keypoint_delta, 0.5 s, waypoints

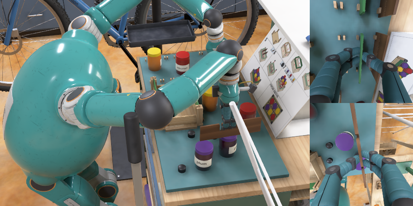R 184 877 1011, 2 99 -12, 14 -13 -98, 0, tips 0 -9 146, 12 6 146, -12 8 146. L 229 996 1483, 19 98 3, 97 -19 13, 0, tips 0 7 144, 12 -8 146, -12 -8 146. Base. Camera 1935, -2 62 79, 100 4 0

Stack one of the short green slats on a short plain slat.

R500500501t500524487i500474484m500480490 L478409449484503475484501489t500475484i500522488m500521489 B500500500
